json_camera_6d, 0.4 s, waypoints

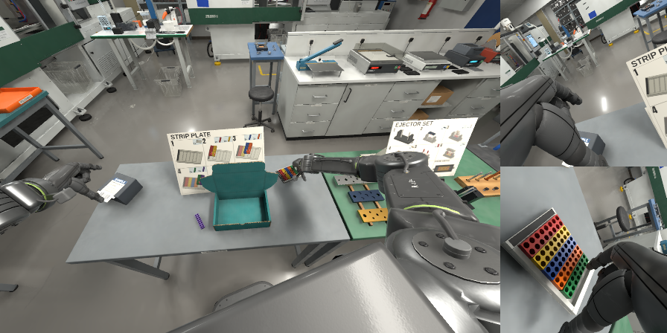R 254 31 864, 32 56 77, -37 -67 64, 60, tips 13 -10 103, 13 89 104, 6 36 62, -8 34 55, -18 33 50. L -405 42 445, 11 33 94, 38 86 -34, 59, tips 13 10 103, 13 -86 105, 5 -36 62, -9 -34 56, -18 -33 50. Base. Head -19 50. Camera 725, 0 -64 -77
{"right": {"position": [0.254, 0.031, 0.864], "rotation": [-0.872, 0.490, 0.008, -0.371, -0.672, 0.641], "gripper": 0.060, "thumb": [0.013, -0.010, 0.103], "index": [0.013, 0.089, 0.104], "middle": [0.006, 0.036, 0.062], "ring": [-0.008, 0.034, 0.055], "little": [-0.018, 0.033, 0.050]}, "left": {"position": [-0.405, 0.042, 0.445], "rotation": [0.920, -0.391, 0.030, 0.376, 0.860, -0.344], "gripper": 0.059, "thumb": [0.013, 0.010, 0.103], "index": [0.013, -0.086, 0.105], "middle": [0.005, -0.036, 0.062], "ring": [-0.009, -0.034, 0.056], "little": [-0.018, -0.033, 0.050]}, "base": [0.000, 0.000, 0.000], "head": [-0.332, 0.874]}

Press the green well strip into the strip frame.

{"right": {"position": [0.257, 0.055, 0.877], "rotation": [-0.871, 0.491, 0.005, -0.367, -0.660, 0.655], "gripper": 0.060, "thumb": [0.013, -0.010, 0.103], "index": [0.013, 0.089, 0.104], "middle": [0.006, 0.036, 0.062], "ring": [-0.008, 0.034, 0.054], "little": [-0.018, 0.033, 0.050]}, "left": {"position": [-0.406, 0.042, 0.445], "rotation": [0.920, -0.390, 0.031, 0.376, 0.860, -0.344], "gripper": 0.059, "thumb": [0.013, 0.010, 0.104], "index": [0.013, -0.089, 0.104], "middle": [0.005, -0.037, 0.061], "ring": [-0.009, -0.034, 0.055], "little": [-0.018, -0.033, 0.050]}, "base": [0.000, 0.000, 0.000], "head": [-0.331, 0.874]}
